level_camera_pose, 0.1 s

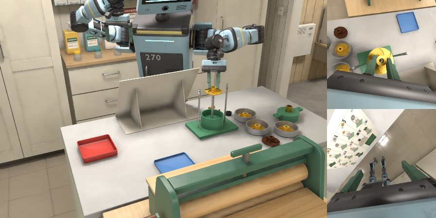R -233 396 1590, 0 100 0, -98 0 18, 110. L 225 569 1356, -4 86 -51, -100 -2 5, 27. Base. Camera 794, -1 45 89, 100 2 0
R442599647500600500402500518110 L556642589496586449400498505027 B500500500

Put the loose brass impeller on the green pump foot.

L556643589496586449400498505001
